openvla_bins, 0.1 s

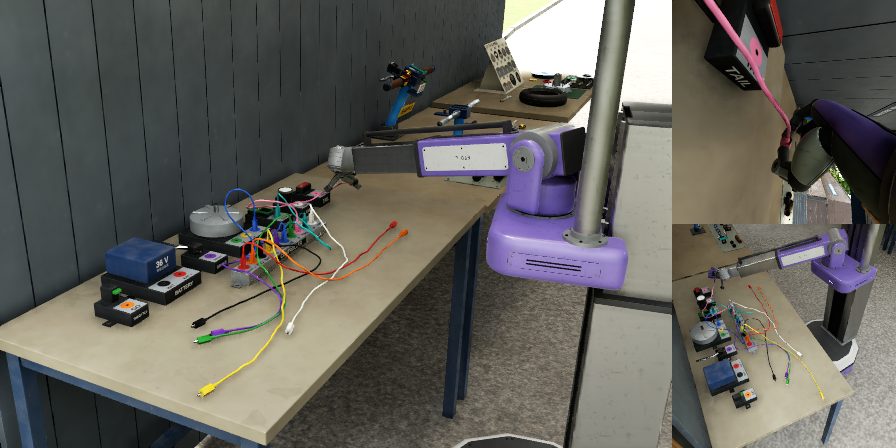R 65 -127 2360, 58 51 64, -46 -44 77, 0, tips 17 35 104, 21 59 104, 7 33 70, -8 29 65, -17 31 57. Base. Camera 805, 1 -93 -37

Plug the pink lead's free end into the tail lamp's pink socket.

120 123 125 124 129 154 0 128 128 128 128 128 128 128 128 128 128 128 128 128 128 128 128 128 128
